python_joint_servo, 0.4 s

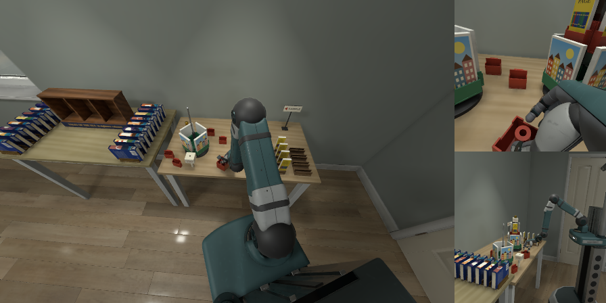R joints 6 50 125 -45 49, 580 -20 83, 39 42 -82, 73 -69 0, 20, tips 15 22 124, 15 71 125, 6 43 74. Torso joints 646. Base. Head -19 50. Camera 13 148 873, 60 -21 -77, -32 -95 0
arm.servo_j([0.107, 0.880, 2.185, -0.779, 0.857])
arm.gripper.move(0.020)
arm.move_thumb(0.015, 0.022, 0.124)
arm.move_index(0.015, 0.071, 0.125)
arm.move_middle(0.006, 0.043, 0.074)
torso.move(0.646)
base.move(0.000, 0.000, 0.000)
head.move(-0.327, 0.878)

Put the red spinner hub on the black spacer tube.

arm.servo_j([0.105, 0.914, 2.167, -0.796, 0.859])
arm.move_index(0.015, 0.072, 0.125)
arm.move_middle(0.006, 0.043, 0.075)
head.move(-0.328, 0.878)
